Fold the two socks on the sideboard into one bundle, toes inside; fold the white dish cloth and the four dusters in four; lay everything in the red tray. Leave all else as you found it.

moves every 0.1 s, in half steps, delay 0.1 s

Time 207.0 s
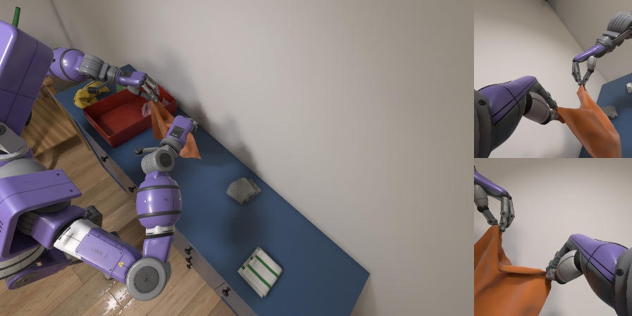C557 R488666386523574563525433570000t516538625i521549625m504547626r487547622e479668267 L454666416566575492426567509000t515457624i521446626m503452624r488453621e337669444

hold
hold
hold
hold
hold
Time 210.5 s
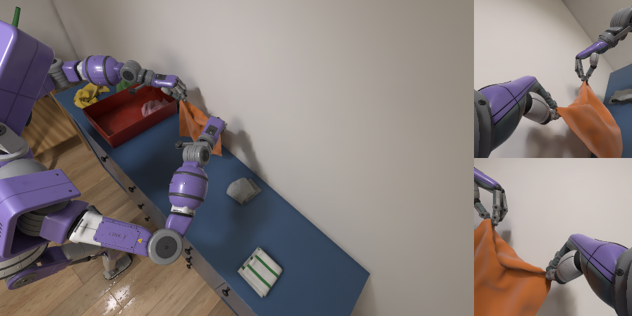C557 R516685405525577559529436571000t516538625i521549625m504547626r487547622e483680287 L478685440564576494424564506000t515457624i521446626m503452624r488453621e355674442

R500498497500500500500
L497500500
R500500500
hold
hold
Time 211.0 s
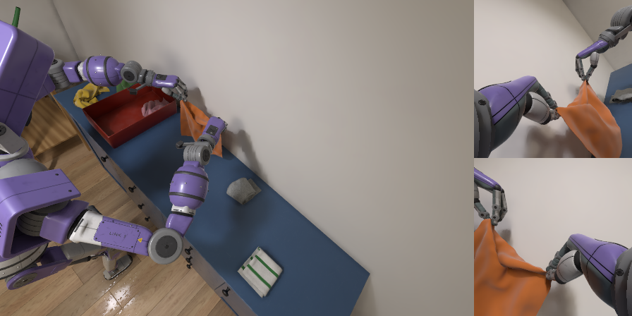C557 R516685405525577559529436571000t516538625i521549625m504547626r487547622e483681288 L478685440564576494424565506000t515457624i521446626m503452624r488453621e356674441

hold
hold
hold
hold
hold
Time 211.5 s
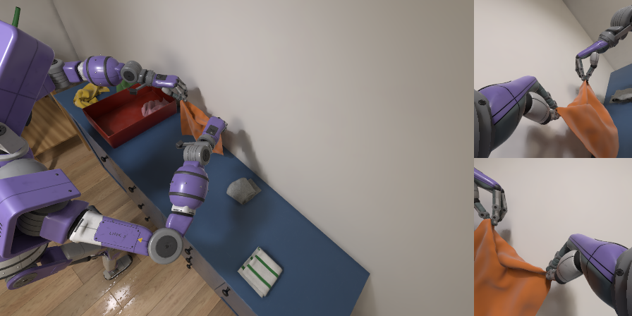C557 R516685405525577559529436571000t516538625i521549625m504547626r487547622e483681288 L478685440564576494424565506000t515457624i521446626m503452624r488453621e356674441

hold
hold
hold
hold
hold
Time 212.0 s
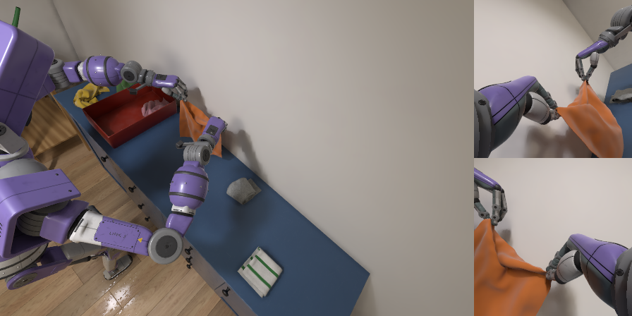C557 R516685405525577559529436571000t516538625i521549625m504547626r487547622e483681288 L478685440564576494424565506000t515457624i521446626m503452624r488453621e356674441

hold
hold
hold
hold
hold
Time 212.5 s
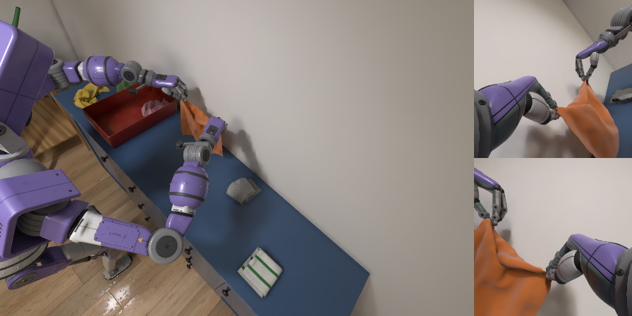C557 R516685405525577559529436571000t516538625i521549625m504547626r487547622e483681288 L478685440564576494424565506000t515457624i521446626m503452624r488453621e356674441

hold
hold
hold
hold
hold
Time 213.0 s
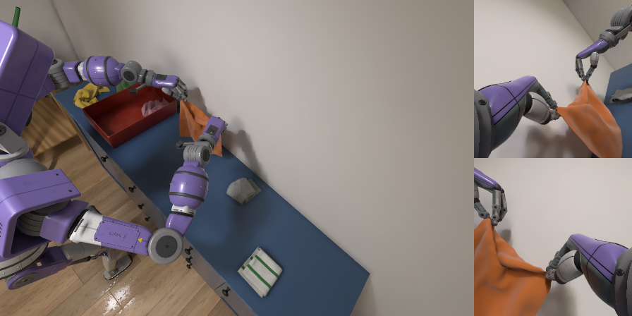C557 R516685405525577559529436571000t516538625i521549625m504547626r487547622e483681288 L478685440564576494424565506000t515457624i521446626m503452624r488453621e356674441

hold
hold
hold
hold
hold
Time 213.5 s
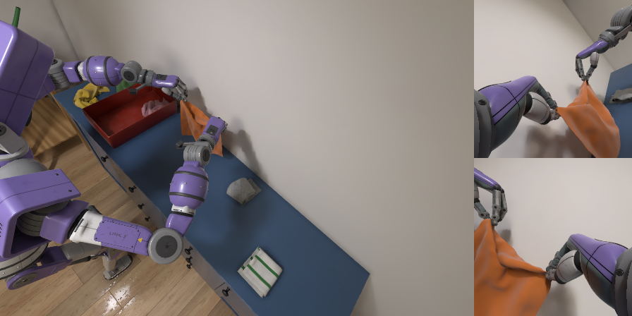C557 R516685405525577559529436571000t516538625i521549625m504547626r487547622e483681288 L478685440564576494424565506000t515457624i521446626m503452624r488453621e356674441

R501512498499504502500 L497512503500510503500
R500522497497510503500e497508497 L496522505502522504500
R500528497496512502500e496514499 L496528505500528503500
R501528496497510500500 L496526505500530503500
R500528494499510502500 L495526506500528503500
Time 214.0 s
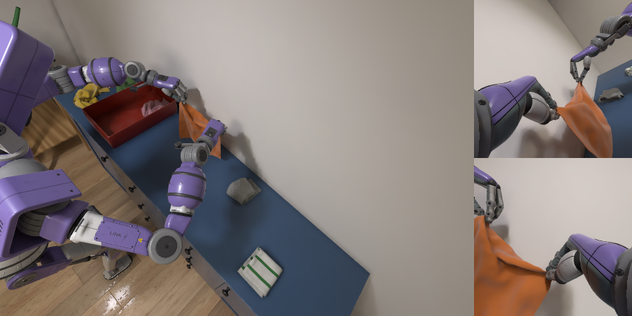C557 R517690404528578555535438570000t516538625i521549625m504547626r487547622e483683288 L477690441560578483425563521000t515458624i521446626m503452624r488453621e360681439

R497526495499510502500 L495526503502526501500
R491522489496506502500 L488526492502516504500
R485520484496502502500 L482520484502506504500
R480518480496502502500 L479518482502500504500
R479520479496500502500 L479520479502500504500
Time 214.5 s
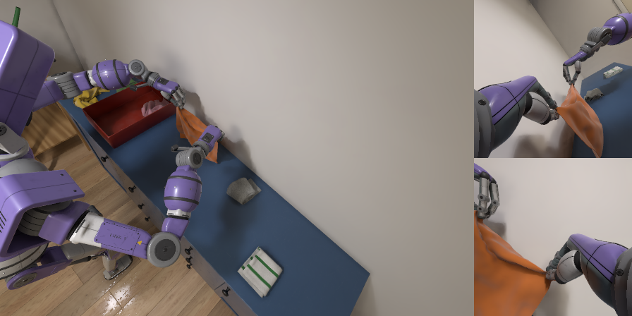C557 R514696401530580552539440570000t516538625i521549625m504547626r487547622e481686286 L474696439556580477427561531000t515458624i521446626m503452624r488453621e362683437

R480520480496500502500 L480520480503500505500e473500506
R480520480495500503500 L481520479e475498507
R482520481 L481518479502500504500
R480522480495500503500 L479522479500502506500
R477524478495500503500 L477524478500502506500
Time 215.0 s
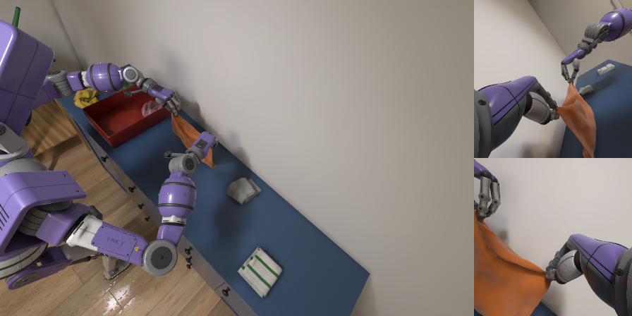C557 R509702395528582549541443572000t516538625i521549625m504547626r487547622e480687280 L468701433552582478424557532000t515457624i521446626m503452624r488453621e355684439

R474528475495500503500 L475530473503500505500
R474530472495500503500 L474530472503500505500
R474532472495500503500 L472530471502500507500
R473532474495500503500 L472532471502500507500
R473532474493500505500 L474532472502500507500
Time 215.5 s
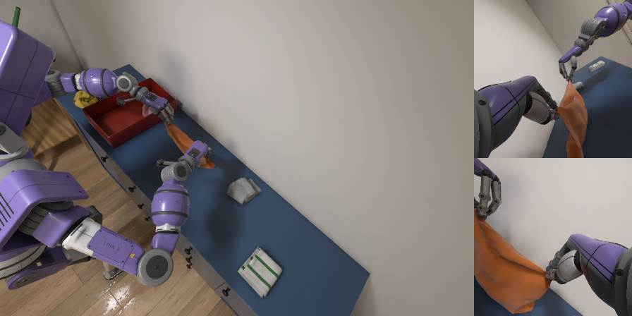C557 R502710388526586545542448574000t516538625i521549625m504547626r487547622e477686274 L461709425548586480421552533000t515457624i521446626m503452623r488453621e348686439

R473532474493500505500 L474532472502502507500
R473530474495500503500 L474530472503502505500e476496503
R474532472495500503500 L474532472503500505500
R474532472495500503500 L473532474502500504500
R474532475495500503500 L474534475500500506500
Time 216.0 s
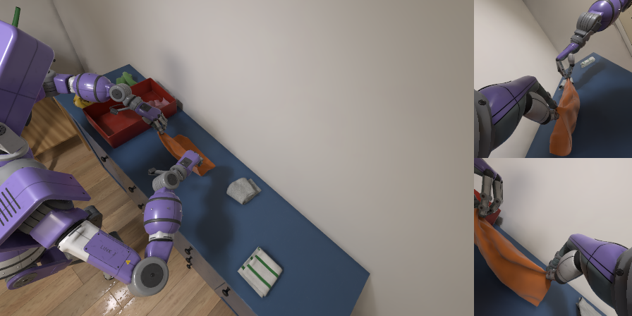C557 R494718381523589540544454577000t516538625i521549625m504547626r487547622e475685267 L454718418543589482418546534000t515457624i521446626m503452623r488453621e341686440

R476532476495500503500 L477532475502500507500
R477534478493500505500e496490486 L477534475502500507500
R477536475493500505500 L477534475503500505500
R476534476495500503500 L477534475503502505500
R476534476495500503500t504537481 L476532476502500504500
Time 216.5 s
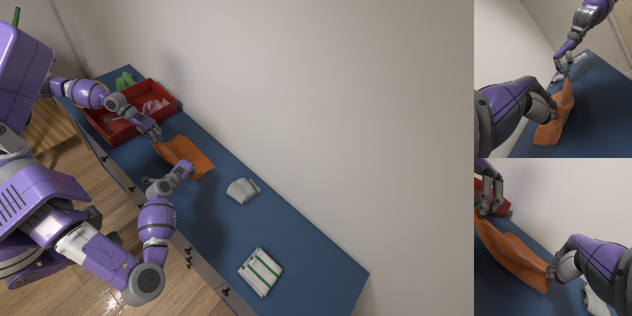C557 R487728373520591535545459580000t516538625i521549625m504547626r487547622e472683262 L446728410538591484416541536000t515457624i521446626m503452623r488453621e336687439

R478534476495500503500 L476534476500500506500
R477534478495500503500 L478534476502500507500
R479530482496500502500 L481530479
R485524484496500502500 L485526484502500504500
R488522487 L486522485
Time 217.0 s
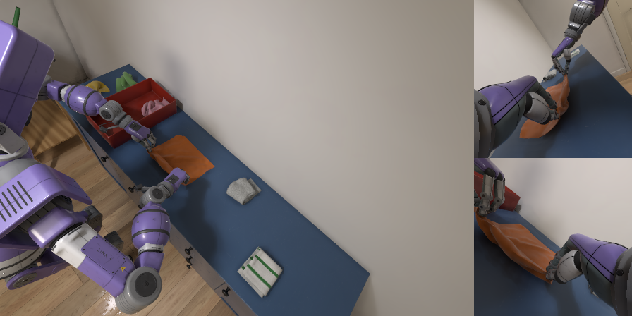C557 R481737367518593531546464581000t516538625i521550625m504547626r487547622e471684259 L441737405534593486414537536000t515457624i521446626m503452623r488453621e333690438

R488522487497500500500 L488522487503500503500e496504499
R486524488496500502500 L488522487
R488522487 L488520487500500503500
R494512492 L492512493
hold
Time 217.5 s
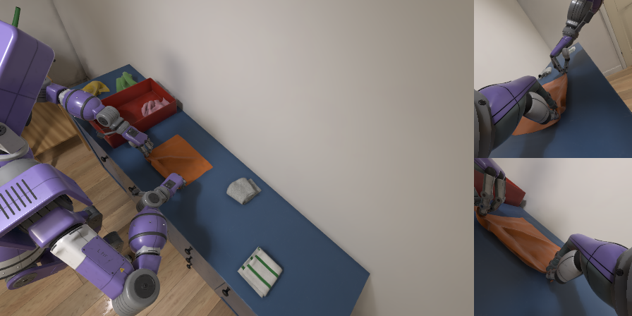C557 R478742364517594529546466582000t516538625i521550625m504547626r487547622e469684258 L438742402532594486413534536000t515457624i521446626m503452623r488453621e332692437

hold
hold
Rt504533484i498481491m501493495r500503500 Lt504471485i498521491m502505498r500498501
R500498500t501514493i500497498m500506499r500508500 L500498500t502490494i499506496m500494500r499489502
R500496500t500492499i500514500m499517500r499517501 L500496500t500513500i500489499m500484501r499476502
R500496500t499483500i500519501m499519500r500518500 L500496500t499521501i500483499m500479502r500483500
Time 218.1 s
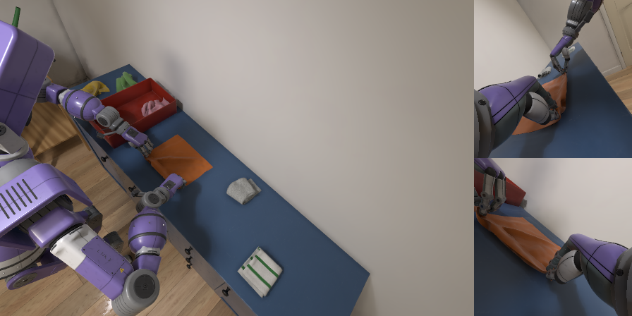C557 R478742364517594529546466582000t515539623i522554626m505553625r487555622e469684258 L437742402532594486413534536000t515458623i521444626m503446624r487442623e332692437

R500496500t499480501i499520499m499516500r501513500 L500496500t500524501i500482499m501481501r501491498
R500496500t499488500i500512499m500511500r501509499 L500496500t500513501i500490500m501490501r501494499
Rt500497500i500504499r500506500 L500496500t500504500
R500498500m500503500r500504500 Lt500499500i500501500r500496500
R500498500 L500498500i500501500m500501500
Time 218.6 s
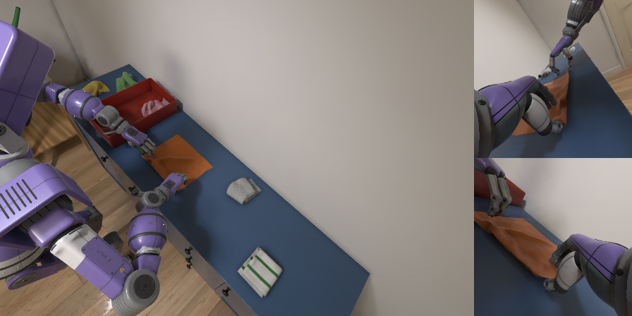C557 R478741364517594529546466582035t515522624i521572625m504571625r487571622e470684258 L437741402532594486413534536036t515479624i521428625m504428626r488429622e332691437

hold
hold
hold
R500486500499500502500 L500486500502496501500
R499470502497500503500 L500472500502492504500
R499464502496500502500 L500466500502490504500
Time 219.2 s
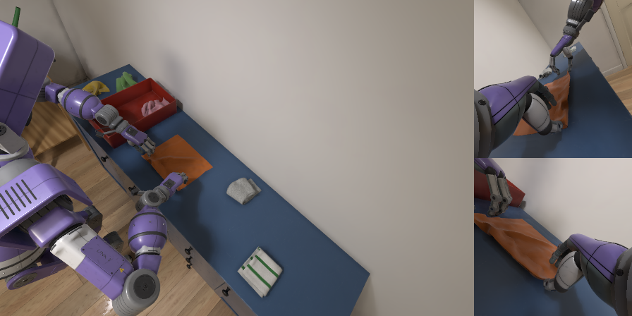C557 R478739364517594529546467582034t515522624i521572625m504572625r488572622e470683258 L438739402531594488412534535034t515478624i521429625m504429625r488428622e331691437

R500466500496500502500 L501466498502492504500
R500466500496500502500 L501466498502492504500
R504468501495500503500 L502466501502490504500
R516474509493502505500 L508474512499482507500
R529480515493504505500 L513480525499472510500
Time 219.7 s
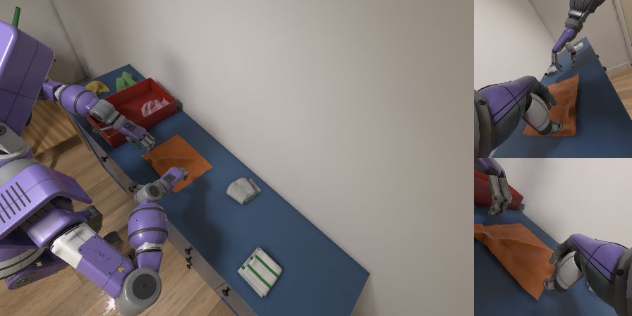C557 R479730364514596524547472583034t515522624i521572625m504572625r488572622e472678258 L438730402528596492408529526034t515478624i521429625m504429625r488428622e332690438

R535484517493504505500 L518484531499468510500
R537484516492504506500 L518484531498470509500
R534484516492504506500 L517484533498470509500
R534484516493504505500 L518482531499470510500
R534484516492504503500 L518484531499470510500
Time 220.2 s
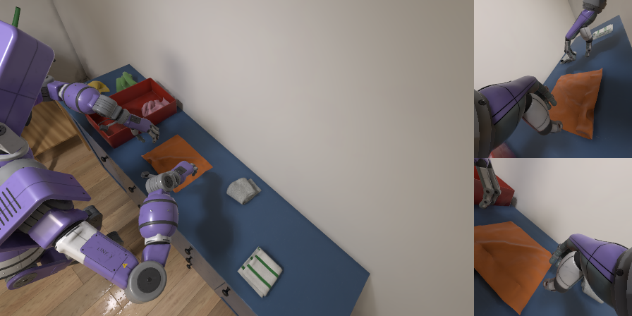C557 R488725369510598517552480583034t515522624i521572625m504572625r488572622e475680264 L442725411521598497402521498034t515478624i521429625m504429625r488428622e337691438

R537484516490504505500 L518484531499468510500
R535484517492504506500 L517484533498468511500e536488502
R534484516493504505500 L517484533499470510500e537484503
R534484516492504503500 L516484530499470510500
R534484516492504503500 L518484531499470510500
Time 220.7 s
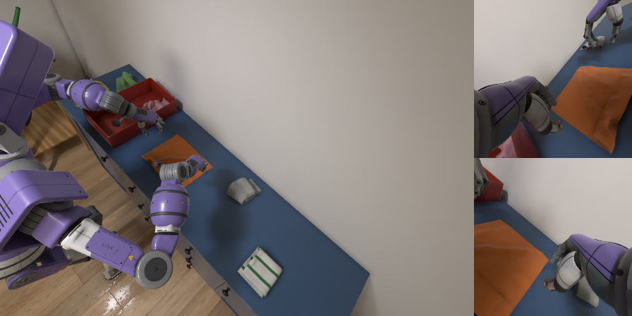C557 R498721373505600508556491582034t515522624i521572625m504572625r488572622e478684274 L446721420510599500406510467034t515478624i521429625m504429625r488428622e348688438

R537482516493504505500e514498536 L518482531499470510500
R537484516492504506500 L516486530499470510500
R534484516490504505500 L518484531499470510500
R531484516492504503500 L516484530499470510500
R521490510 L510490519
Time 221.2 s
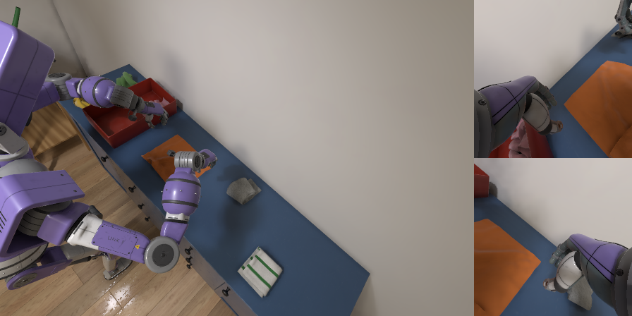C557 R507716377500600500559500581034t515522624i521572625m504572625r488572622e482684285 L451716429501600500419501442034t515478624i521429625m504429625r488428622e360685437

L502496507500494503500
L500500500
hold
R500504503t500504500i500498500m500498500r500497500 L503506500t500498500i500502500m500503500r500503500
R504522520500504500500i500496500m500496500r500496500 L517524504500496500500t500497500i500501500m500501500r500504500
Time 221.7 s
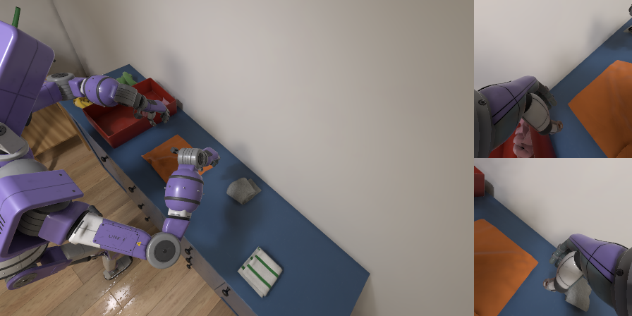C557 R508716378501600500559500580033t515523624i521571625m504571625r488571622e482684286 L451716430500600500420500439033t515478624i521429625m504429625r488429622e361685437

R508542536500506500500t500501500i500499500m500499500 L535542509500490500500t501486497i500507499m500504499
R510552543500506500500t501508499i500497500m500499500 L545550512501488498500t500497500i500503500m500502500
R512554545500506500500t500501500i500499500m500498500 L546552511501488498500t501491498i500505499m500504499e535514478
R510550543500506500500t500505499i500498500m500498500 L542552510500488500500t499505501i500499500m500501500
R509550542501506498500t499497500 L542550510501488498500
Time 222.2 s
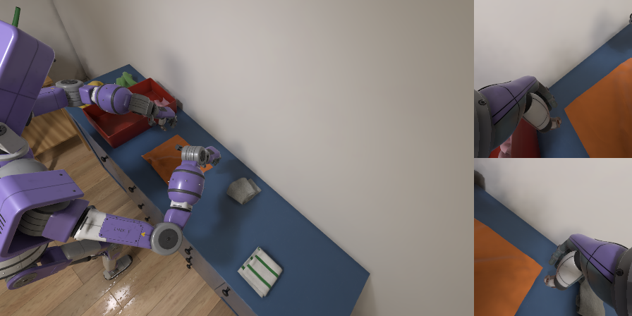C557 R510728388500600499563501577024t516529624i521568625m504568625r488568622e481690295 L461728432499600500426499432020t516468623i521435625m504433625r488432622e368688433

R509552542501508498500 L543552508501488498500i500498501
R508552539 L542550510501488498500t500502501
R507538525501504498500 L526540507
R503530508 L509530502m500499500
R500524500 L500522500
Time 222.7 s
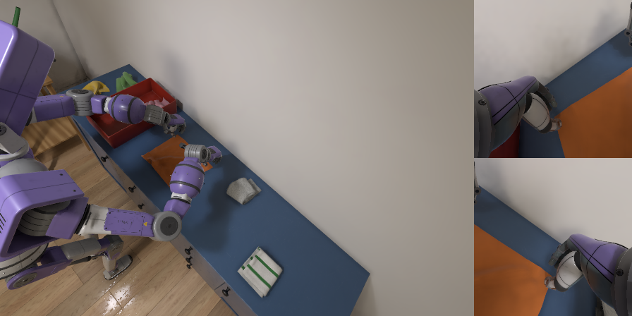C557 R512740397500600500567500574026t515526624i521567625m504568625r488568622e478696305 L470740435499600500433500426026t515474624i521433625m504433625r488432622e378692425

R497522500 L500522497
R500518500 L500518500
R500514500 L502514501
R500510500 L500510500
R500510500 L500510500
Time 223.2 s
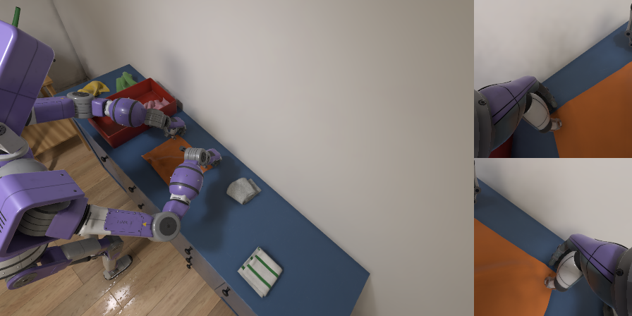C557 R512745397500600500567500574026t515526624i521567625m504568625r488568622e477699305 L470745435500600500433500426026t515474624i521433625m504432625r488432622e378695424

hold
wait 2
R498506499t500504500i500496500m500496500r500495500 L498506499t500495500i500505500m500504500r500505500
R498506496 L497506497
R498506496i500496500m500496500r500495500 L497506497t500495500i500505500m500504500r500505500
R498506496t501503500i500496500m500495500r500495500 L496506499t500495500i500506500m500504500r500505500
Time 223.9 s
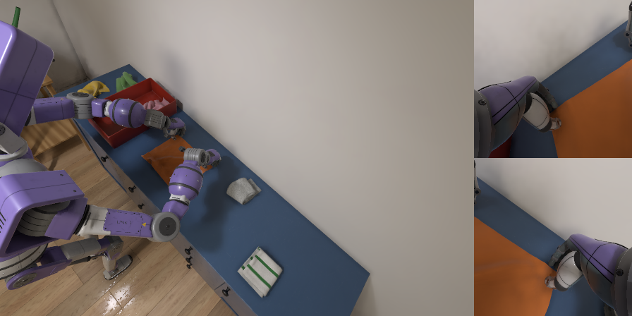C557 R512745396500600500567500574020t515529624i521564625m504564625r488563622e477699305 L470745434500600500432500426019t515470624i521437625m504436625r488437622e378695424

R498506496t500503500i500496500r500495500 L496506499t501495500m500504500r500505500
R498506496i500496500m500495500r500495500 L496506499t501495500i500506500m500504500r500505500
R497506497t500503500i500496500m500495500r500495500 L497506497t500495500i500506500m500504500r500505500
R498506496i500495500m500495500r500495500 L497506497t500495500i500506500m500504500r500505500
R497506495t501503501i500495500m500495500r500495500 L497506497t500495499i500506499m500505500r500505500
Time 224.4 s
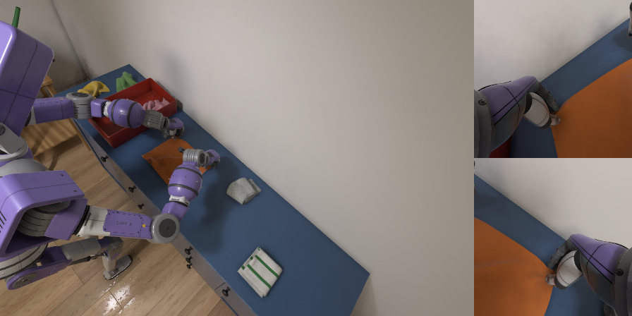C557 R511745396500600500567500574011t514532624i521559625m504558625r488557622e477699304 L469745433500600500432500426008t515465625i521444626m504441625r488443622e377696424

R497506495t500503501i500495500m500495500r500494500 L495506496t501494500i500507499m500505500r500505500e496496505
R497506495t500503501i500494500m500495500r500494500 Lt501494500m500505500r500505500
Rt500504500i500494500m500495500r500495500 L496506499i500505499m500505500r500505500
Rt500505500i500493499m500495500 L496506499t501498499i499503499m500506499
R500508497t500505500m500496500 Lt500498499m500507499
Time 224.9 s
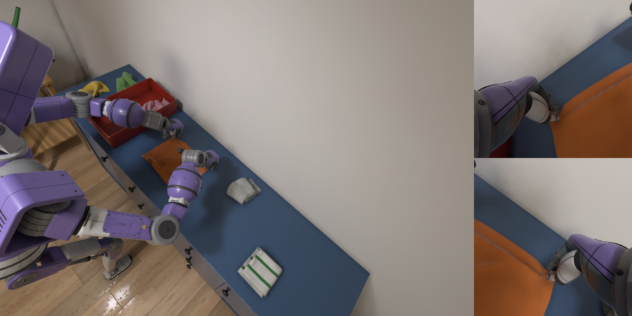C557 R510745395501600500567499574000t515538625i521552626m504551626r487548622e477699303 L469745433500600501432501426000t515461626i522448626m504446626r488451622e376695425

Rt500506500 Lt501490497i499507498m500503498
Rt500507499 Lt502476491i498514494m501505496
R501506498t500507499 Lt504464483i497521490m501509494
R500498497t502514495i498492497m501495498 L498496499501500498500t505461480i497524489m501511494
R498488496503500497500t503526488i498485493m501491495 L496486499503500497500t506462480
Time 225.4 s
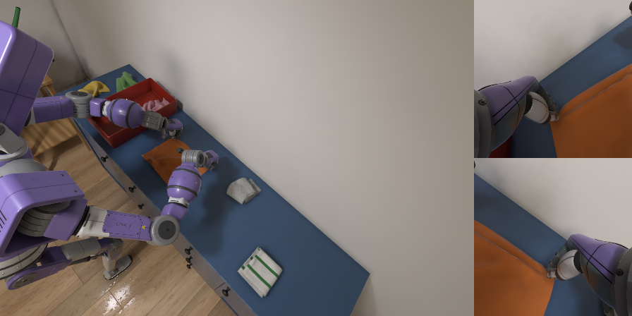C557 R510745394500600500567500574000t515542625i522550625m504548626r488547622e477699303 L468745432500600500432501426000t514460625i520448626m504449625r488453622e376695425

R497480495504500495500t505535480i497478489m501488493 L494478498503498497500t506468482i497519490
R495476496504500495500m501489493e507488485 L495476496504500495500
R495476496504500495500 L497476495504500495500
R495476496505500497500t506531482 L497478495505500497500
R497478495505500497500 L497476497505500497500
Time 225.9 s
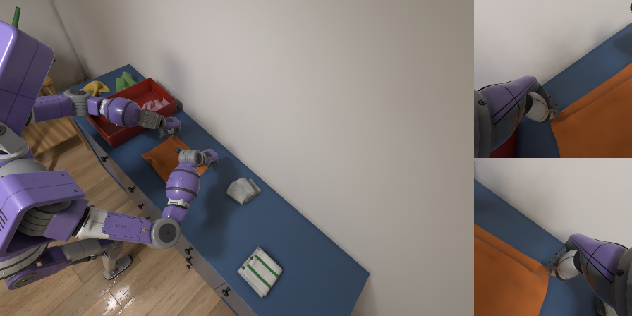C557 R509740394504600503567495574000t514546623i522551626m505547626r488547622e478697299 L467740431504600503433505426000t513454623i522454624m503449625r488453622e374695426

R498480496503500497500 L497478497
R498488499501500498500 L497488497501500498500
Rt501496501i499500500m499503500r500504500 L498498499
R500500500t500495501i500501500m499504500 L500502500
Rt500497500
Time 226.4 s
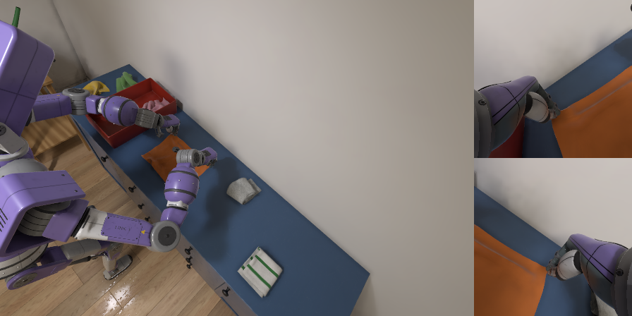C557 R509736393506600506567492574000t515545624i522551626m505548626r488548622e478696297 L467736431506600506433509426000t513454623i522454624m503449625r488453622e373694427

Rt500501499i500498499m499501500
Rt500503498i500497499
hold
R500504503499500502500t500496500i500505500m500506500r500507500
R500506506497500503500t500484501i501518502m499514500r500514501
R500506506497500503500t501477501i501523502m501520501r500518500
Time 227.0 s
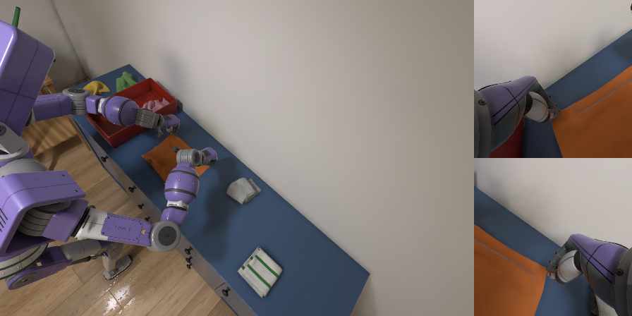C557 R509736393505600505567493574000t514541623i522553626m503553626r487554622e478696298 L467736431506600506433509426000t513454623i522454624m503449625r488453622e373694427

R500508506497500503500i499516500m501513500r500512499 L500500500
R499508504496500502500i499508498m501511500r500509499
R499508504495500503500t501497500i498502498r500507500
R500508506r500505500
R502506507497500503500
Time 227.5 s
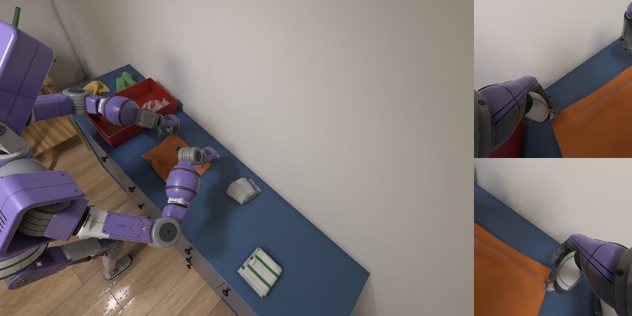C557 R509738394503600502567497574038t515520624i522573626m504573626r487572622e478697301 L467736431506600506433508426000t513454623i522454624m503449625r488453622e373694427

R502506504497500503500
R502508504497500503500
R500512503
R499516502
R500518500
